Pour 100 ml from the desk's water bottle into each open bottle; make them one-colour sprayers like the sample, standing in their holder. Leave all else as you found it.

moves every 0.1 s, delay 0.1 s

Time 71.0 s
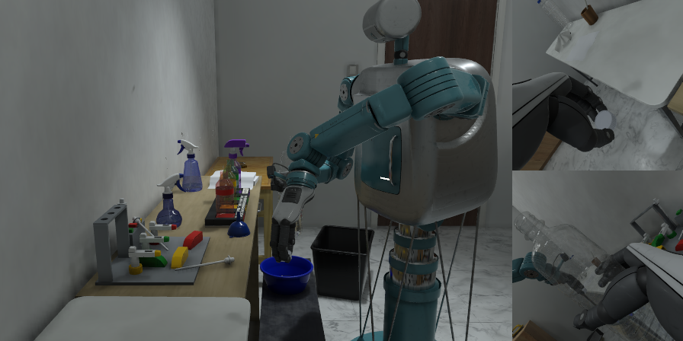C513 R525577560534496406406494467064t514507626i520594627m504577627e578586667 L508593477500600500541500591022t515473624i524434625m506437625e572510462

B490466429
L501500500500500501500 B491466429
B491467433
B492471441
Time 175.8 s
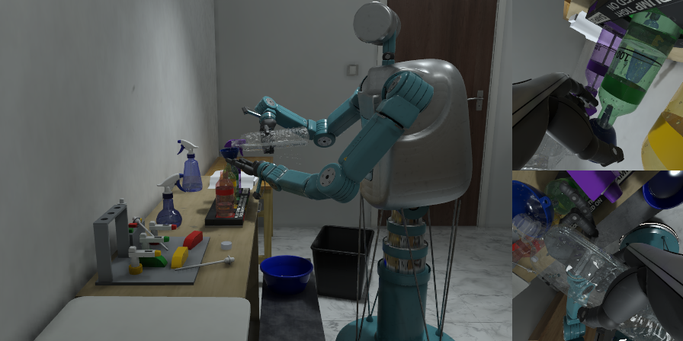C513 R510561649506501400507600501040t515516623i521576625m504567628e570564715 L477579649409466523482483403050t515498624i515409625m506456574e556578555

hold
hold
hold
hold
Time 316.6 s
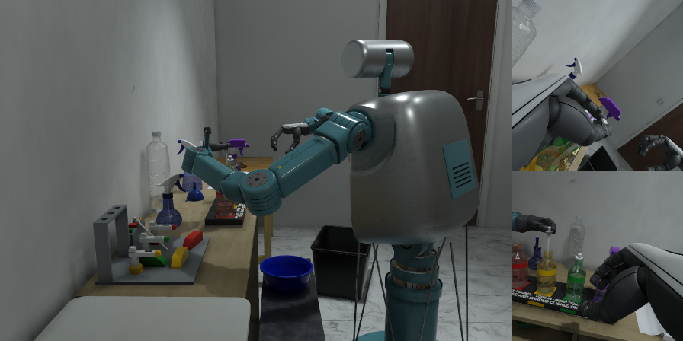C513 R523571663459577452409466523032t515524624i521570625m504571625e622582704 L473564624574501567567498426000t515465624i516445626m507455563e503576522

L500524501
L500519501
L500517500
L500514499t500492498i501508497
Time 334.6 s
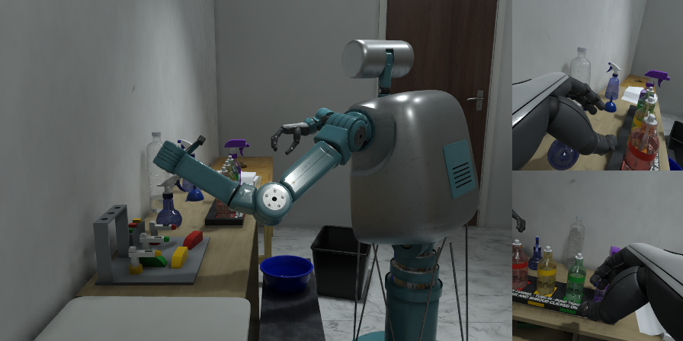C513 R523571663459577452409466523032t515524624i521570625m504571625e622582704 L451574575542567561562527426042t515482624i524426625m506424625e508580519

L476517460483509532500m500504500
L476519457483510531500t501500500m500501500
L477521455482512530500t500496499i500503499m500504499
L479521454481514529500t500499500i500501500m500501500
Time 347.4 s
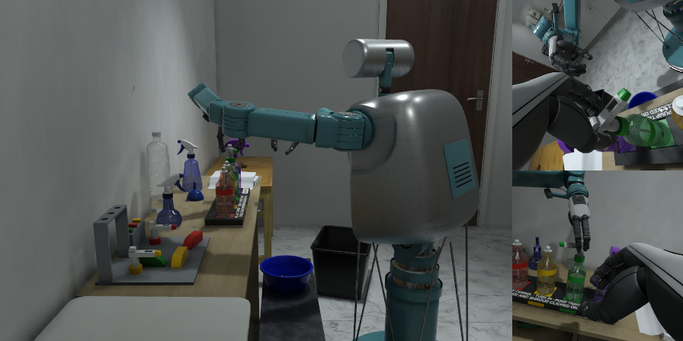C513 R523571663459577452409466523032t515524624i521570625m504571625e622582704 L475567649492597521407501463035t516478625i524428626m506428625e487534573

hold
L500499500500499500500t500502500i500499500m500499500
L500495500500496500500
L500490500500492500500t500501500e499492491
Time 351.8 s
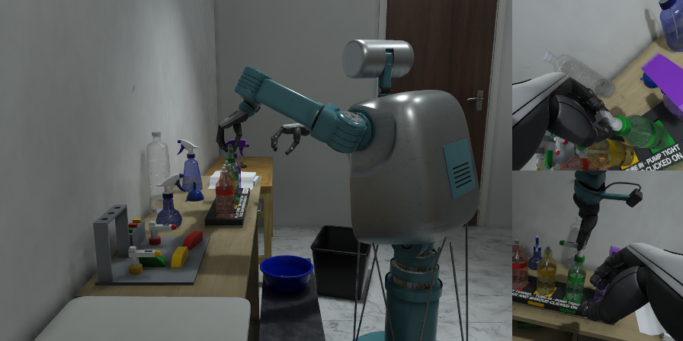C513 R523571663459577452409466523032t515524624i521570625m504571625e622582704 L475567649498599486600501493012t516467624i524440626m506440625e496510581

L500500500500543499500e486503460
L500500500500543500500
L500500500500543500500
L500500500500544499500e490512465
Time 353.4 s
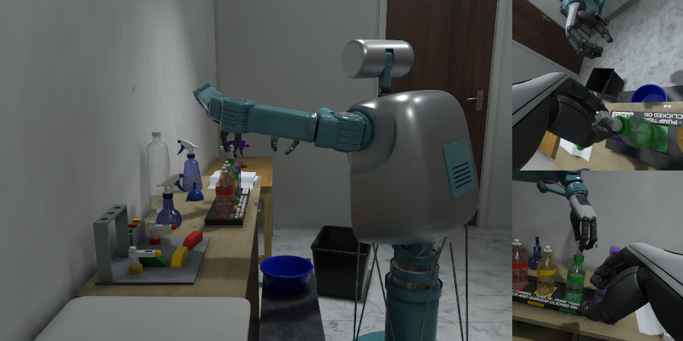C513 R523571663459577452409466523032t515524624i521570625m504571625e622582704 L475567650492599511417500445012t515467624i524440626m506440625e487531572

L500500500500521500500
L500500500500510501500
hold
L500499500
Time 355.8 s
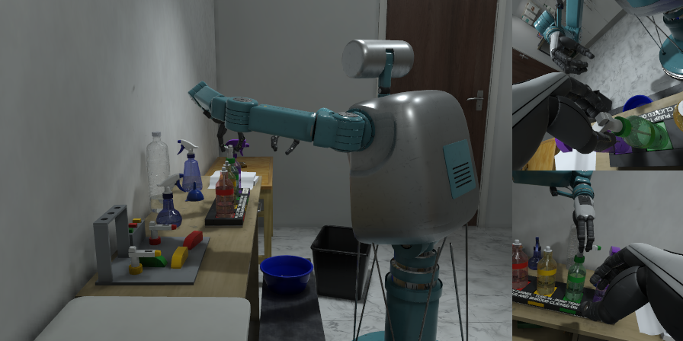C513 R523571663459577452409466523032t515524624i521570625m504571625e622582704 L475567650494599513408499462035t515478625i524428626m506428625e489531579

hold
Lt500501500
L500497500500498500500i500499500m500499500
L500493500500495500500
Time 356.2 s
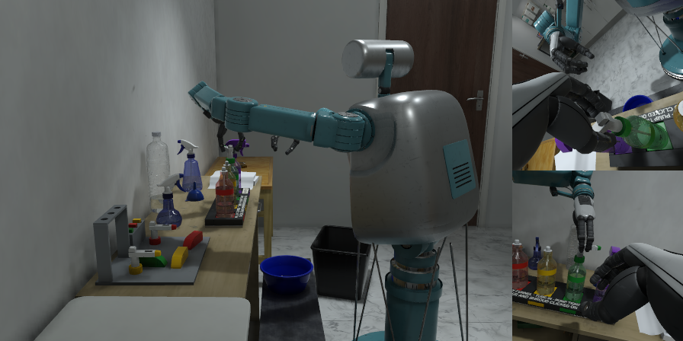C513 R523571663459577452409466523032t515524624i521570625m504571625e622582704 L475567650494599513408499461036t515479625i524427625m507427625e489531579

L500487499500489500500
L500483499500483500500e497490481
L500486499500473500500e495489471
L500494499500463500500e494492462
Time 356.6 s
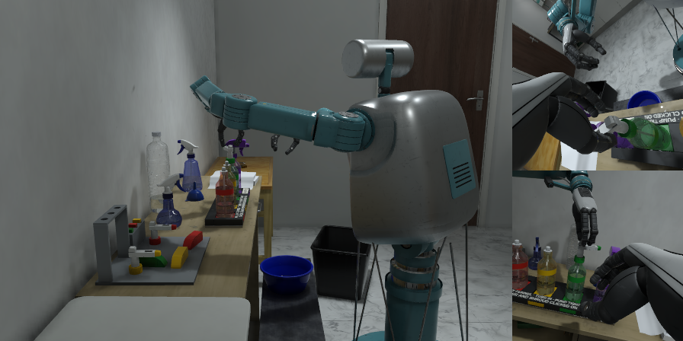C513 R523571663459577452409466523032t515524624i521570625m504571625e622582704 L475561650491599511420499439037t515479625i524427625m507427625e488527571

L500500499500455499500e496491458
L501500500501451499500
L502499500501449500500e505480471
L503499501501450500500
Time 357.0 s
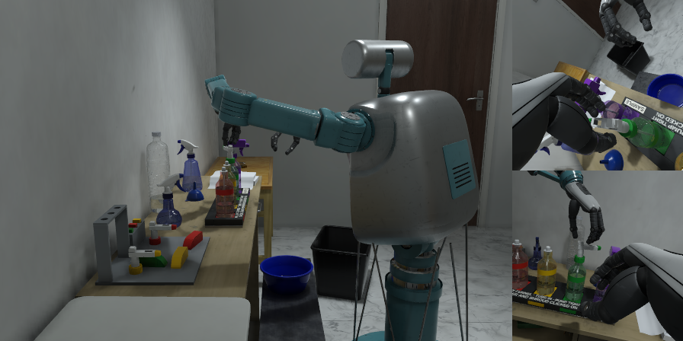C513 R523571663459577451409466523032t515524624i521570625m504571625e622582704 L475561649486599502477499403037t515479625i524427625m507427625e488522556

L502499501501451499500
L501501502501451499500e510474506
L501500502501450500500
L501499502500446500500
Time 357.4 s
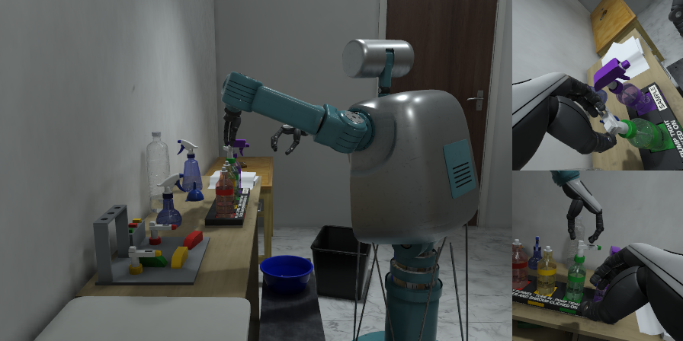C513 R523571663459577452409466523032t515524624i521570625m504571625e622582704 L476561649487599493545500411037t515479625i524427625m507427625e492511558

L500499502500442500500e517476542
L498500503501441500500
L498500503501442500500e522486550
L499501502500447500500
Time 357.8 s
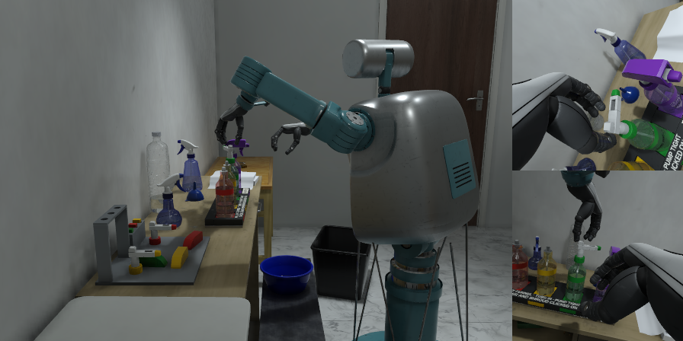C513 R523571663459577452409466523032t515524624i521570625m504571625e622582704 L476561650496599487596500473037t515479625i524427625m507427625e499503576

L499501501500453500500
L499507501500463500500
L499515500500472500500
L499516500500482500500
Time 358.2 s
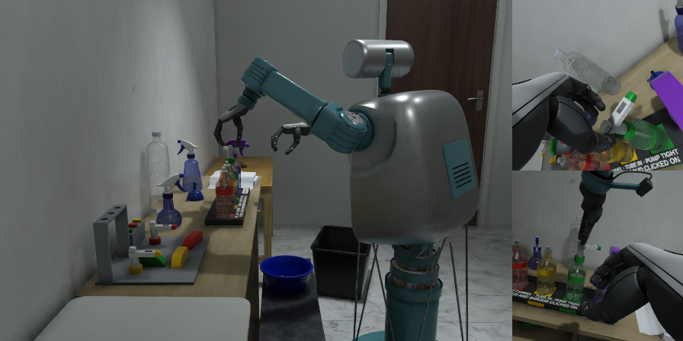C513 R523571663459577452409466523032t515524624i521570625m504571625e622582704 L475564650503599487596501528037t515479625i524427625m507427625e503506591

L499513500500489500500t500498500i500501500m500502500
L500507500500495500500t500494500i500504500m500505500
Lm500505500
Lt500495500i500504500m500505500
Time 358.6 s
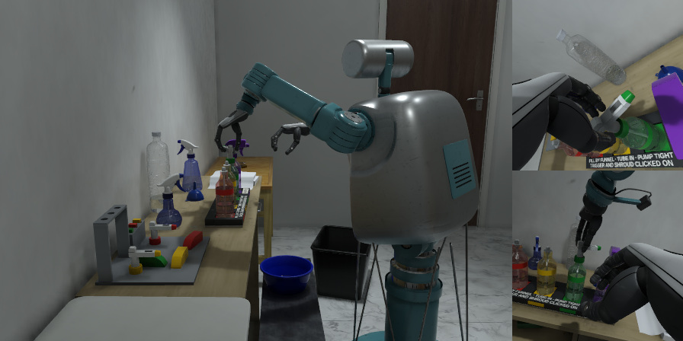C513 R523571663459577452409466523032t515524624i521570625m504571625e622582704 L475567650505599487592501538029t515475625i524430625m507431625e503508594

Lt500495500i500504500m500505500
Lt500496500i500504500m500505500
Lt500495500i500504500m500505500
Lt500496500i500504500m500505500
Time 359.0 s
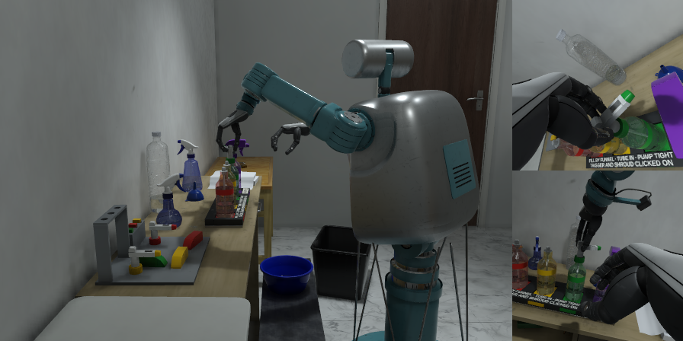C513 R523571663459577452409466523032t515524624i521570625m504571625e622582704 L475567650505599487593501538019t515470625i524434625m507436626e503508594

Lt500495500i500504500m500506500
Lt500495500i500504500m500501500
Lt500500499i500504500
Lt500497499i500501500m500503499
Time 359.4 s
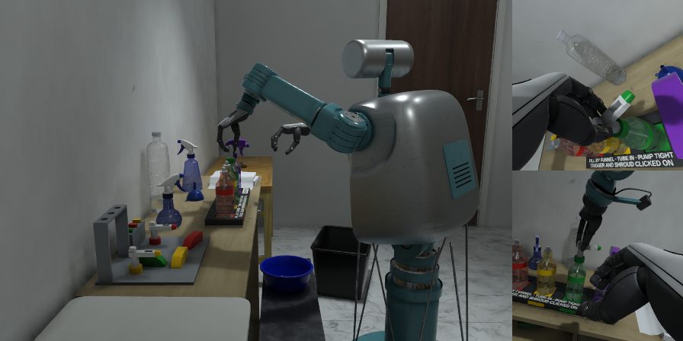C513 R523571663459577452409466523032t515524624i521570625m504571625e622582704 L475567650505599487593501538014t515467625i524438626m507438626e503508594

Lt501490497i499503499m499508497
Lt502482495i499506498m499510496
Lt502480493i499508497m499510495
L500500501500506500500i499508497e500496496
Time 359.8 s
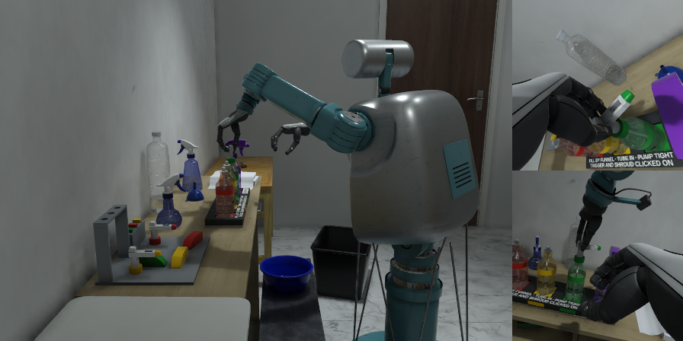C513 R523571663459577452409466523032t515524624i521570625m504571625e622582704 L475567650505599487593501538012t515466624i524438625m506439626e503508594

L501500501500514500500
L501500500500524500500
L501500500500533500500
L502500500500538500500e488493468
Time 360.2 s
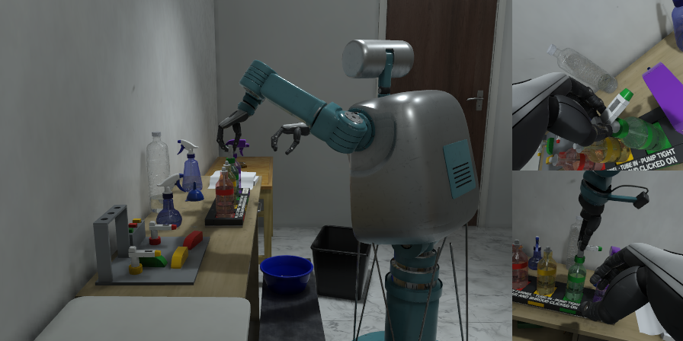C513 R523571663459577452409466523032t515524624i521570625m504571625e622582704 L475567650500599486600501507012t516465624i524438625m506440625e501506586

L503500500500539500500
L503500499500538500500
L502500499500538499500
L501500499500538499500e487508466
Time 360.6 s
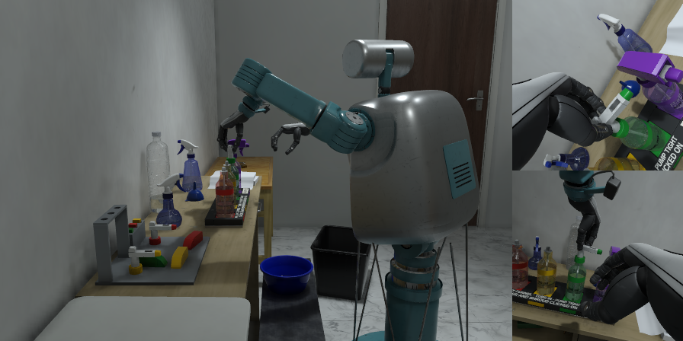C513 R523571663459577452409466523032t515524624i521570625m504571625e622582704 L476567650493599488588500453012t516465624i524438625m506440625e495506572

L501501499500538500500t500482494i498509497m500510496
L501500498500532500500
L501500499500524500500
L500500500500514500500
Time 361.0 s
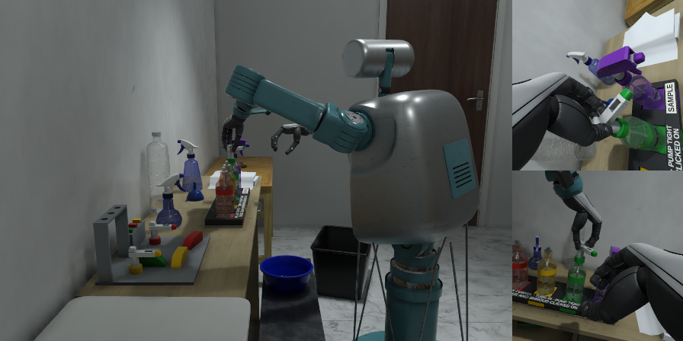C513 R523571663459577452409466523032t515524624i521570625m504571625e622582704 L476567650488599492558500418012t516466624i523438625m507440625e492511561

hold
L500500499500501500500
hold
L500500500
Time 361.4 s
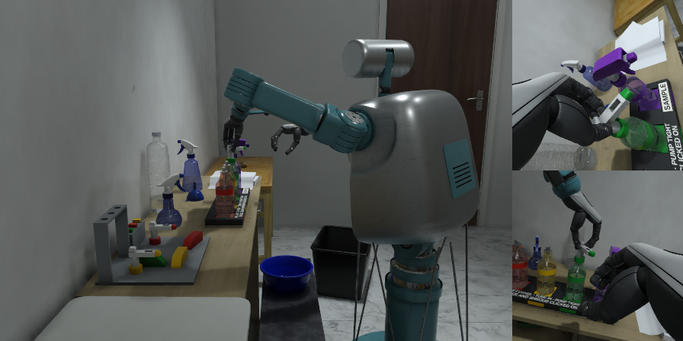C513 R523571663459577452409466523032t515524624i521570625m504571625e622582704 L477567650488599493554500416012t516466624i523438625m507440625e491511560

hold
hold
L501501500t499482493
hold
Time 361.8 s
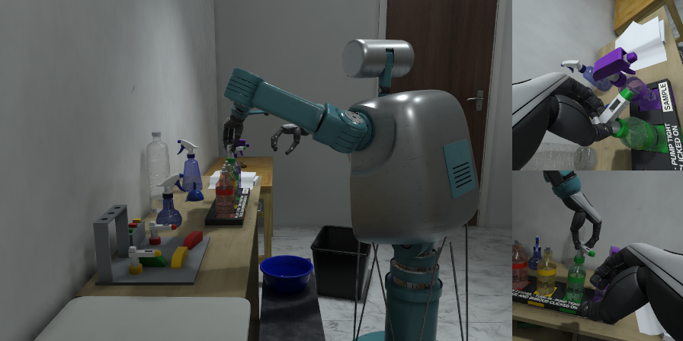C513 R523571663459577452409466523032t515524624i521570625m504571625e622582704 L477567650488599493554500416012t516466624i523438625m507440625e491511560

hold
hold
L500501500
L500501500500501500500t500477491i499511496m499512495
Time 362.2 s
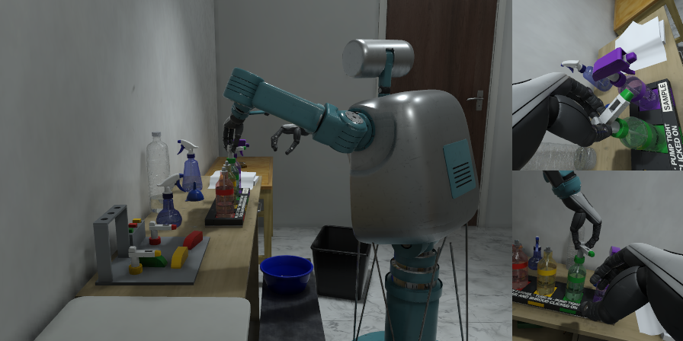C513 R523571663459577452409466523032t515524624i521570625m504571625e622582704 L477567650488599493554501416012t515466624i523438625m507440625e491511560

L500501500500505500500t503465483i498517493m498518491
L500501500500511500500t503462480i497519492m498520490e499502494
L500501499500517500500t504462480i497518493
L500501499500522500500
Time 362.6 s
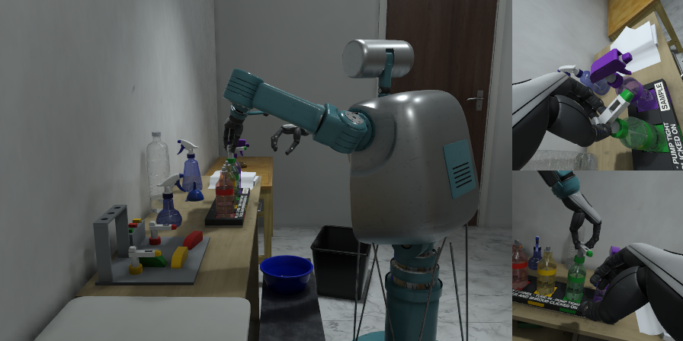C513 R523571663459577452409466523032t515524624i521570625m504571625e622582704 L477568650486599494541500409010t514465624i523439625m503440625e491513558

L500500499500524499500
L500500499500524500500
L500501499500524500500
L500501499500525500500t503462480i497520492
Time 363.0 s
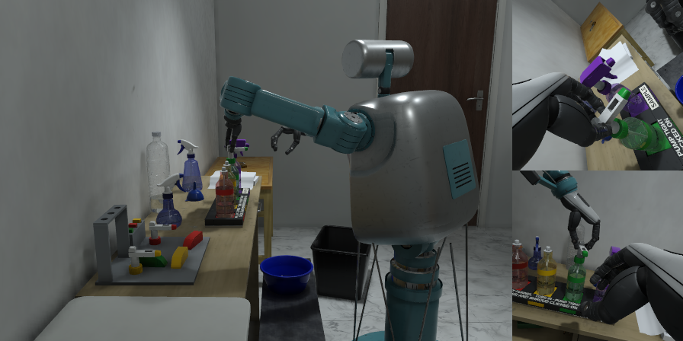C513 R523571663459577452409466523032t515524624i521570625m504571625e622582704 L477567650486599499508500400010t517465624i524438625m503442625e489518554

L500501499500525500500
L500501498500525500500e496510503
L500501498499525501500t498462480i497522491m502515492
L500501498499525501500
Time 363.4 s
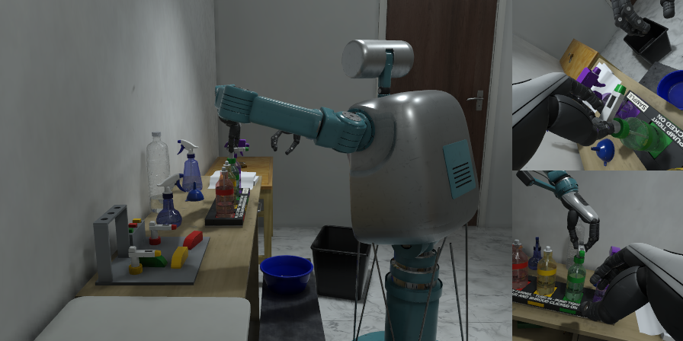C513 R523571663459577452409466523032t515524624i521570625m504571625e622582704 L477567649486599504474500403009t521465624i523436626m503445624e487523555

L500502498500525500500
L500502498500524500500t494463480i497524490
L500502499499521500500t492463480i497523491
L501502499499516501500
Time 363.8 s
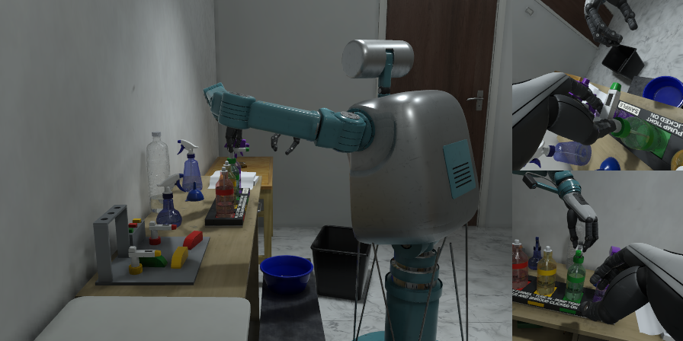C513 R523571663459577452409466523032t515524624i521570625m504571625e622582704 L476567649489599508446501416008t524464624i521434626m502447623e486527559

Lt489464481m503510494
Lt488465481i500527489m503511494
L500502500499502500500t487465481i500528488m503511494
Lt486465481m501510494
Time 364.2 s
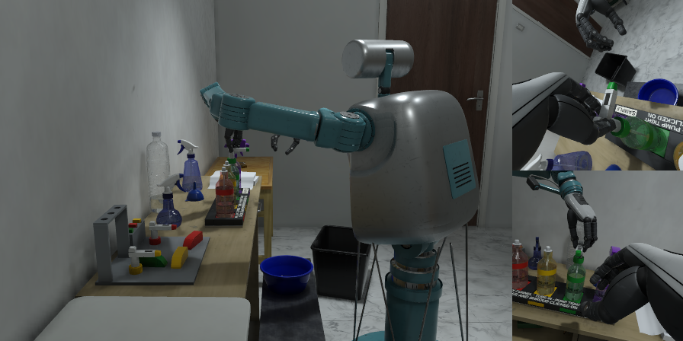C513 R523571663459577452409466523032t515524624i521570625m504571625e622582704 L477567649489599509440500420008t524463623i519434626m505446624e486527561

L501502499
L501502499m499509495
hold
hold
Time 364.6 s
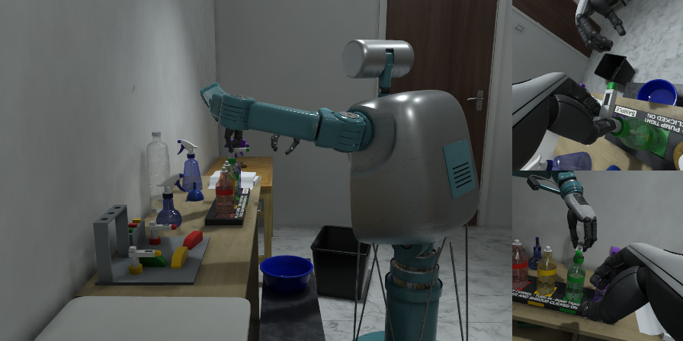C513 R523571663459577452409466523032t515524624i521570625m504571625e622582704 L477567649489599509440500420007t524463623i518434626m505446624e486527561

hold
hold
hold
hold
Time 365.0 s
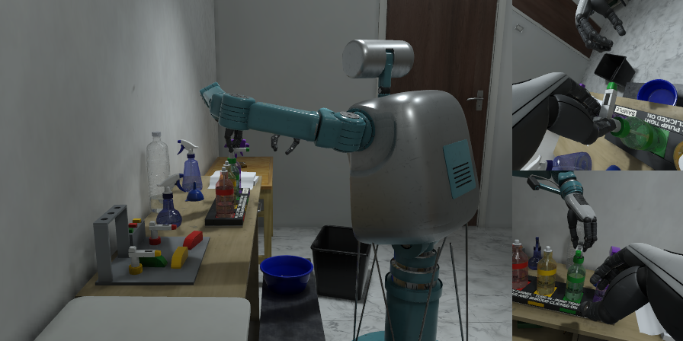C513 R523571663459577452409466523032t515524624i521570625m504571625e622582704 L477567649489599509440500420007t524463623i518434626m505446624e486527561

L500502499500504500500
L500502499500507500500t486463478i501529487m500511494
L500502499499508500500t487462478i501530487e501499506
L500502499499508500500
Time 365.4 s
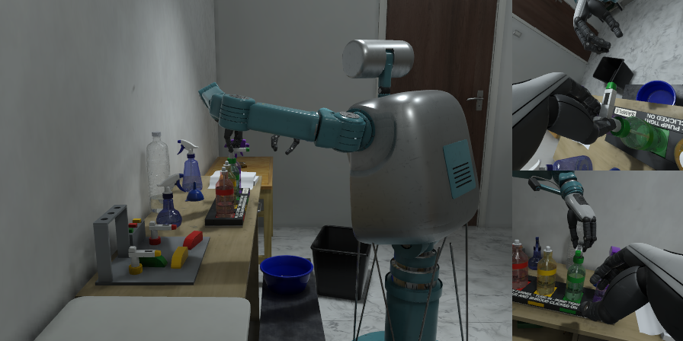C513 R523571663459577452409466523032t515524624i521570625m504571625e622582704 L477567649490599510435501424008t525462623i521433626m505446624e486528562

Li499527489
hold
hold
Li497526490
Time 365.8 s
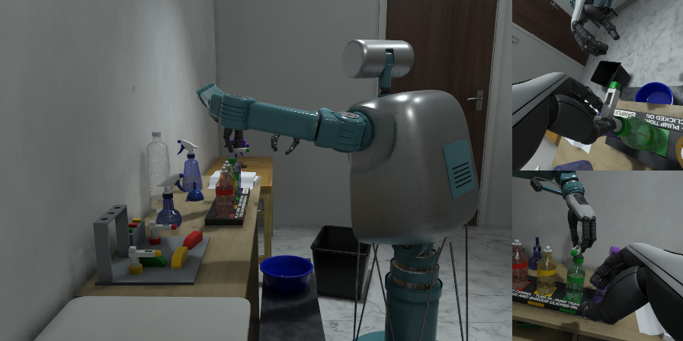C513 R523571663459577452409466523032t515524624i521570625m504571625e622582704 L476567649490599510433501426008t525463623i524433626m505446624e486528563

hold
hold
Li497528489
hold
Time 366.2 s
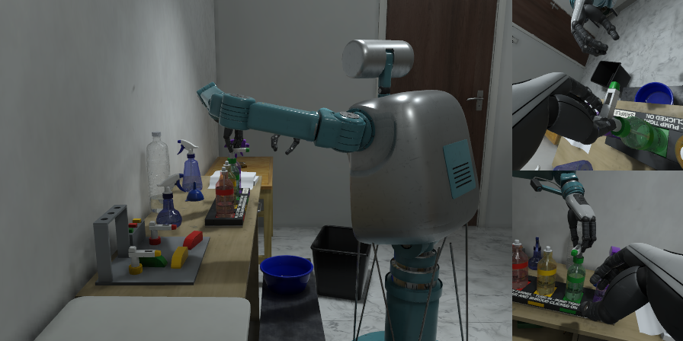C513 R523571663459577452409466523032t515524624i521570625m504571625e622582704 L477567649490599510432501426008t524462623i521433626m505445624e486528563

Li499530487
L500502500499497501500t488463478i502531486m501514493
L500501500499491501500
L501502500499483500500i499528488m500513493
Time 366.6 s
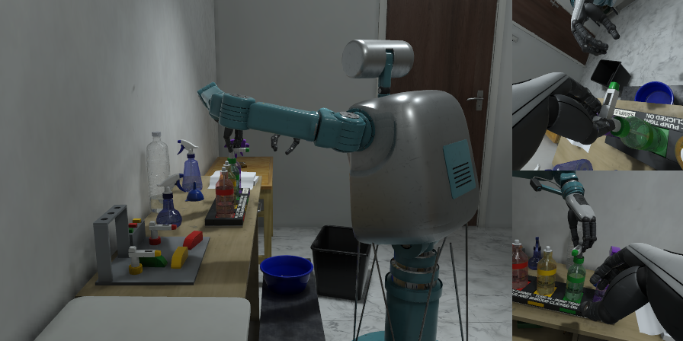C513 R523571663459577452409466523032t515524624i521570625m504571625e622582704 L476567649489599509437500422009t524463624i523434626m507444625e486527562

L502502500500477500500i497526489m499511494
L502502499500474500500i495523491m499510495e502488482
L502502500499473500500t492462479i495518493m499510495
L501502501499476500500t497483494i501509498m499507498
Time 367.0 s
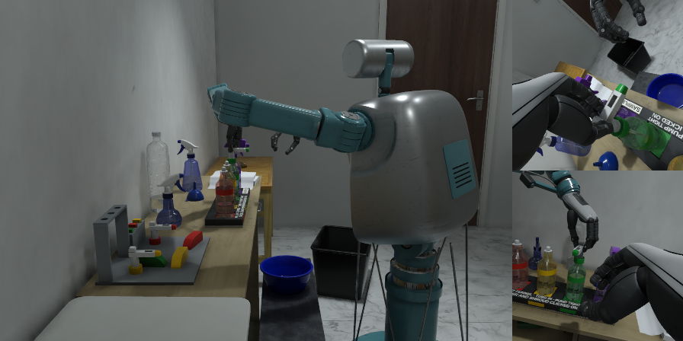C513 R523571663459577452409466523032t515524624i521570625m504571625e622582704 L477567649486599504470500405010t518464624i525436625m507440626e487523555

L501502501500482500500t505501500i502499500m499504499
L500502500500490500500t506502500i502498500m500503499
Lt505501499i502496500
Lt504501499i501496500m500501499
